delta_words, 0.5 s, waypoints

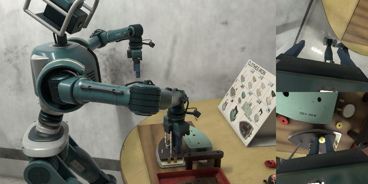R 126 635 1080, 0 100 0, 47 0 -88, 20. L -22 459 1538, 0 100 1, 10 1 -99, 110. Base. Camera 1467, -1 35 94, 100 4 0

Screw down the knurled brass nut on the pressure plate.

R right 0 cw 14 open 15 L right 0 B500500500
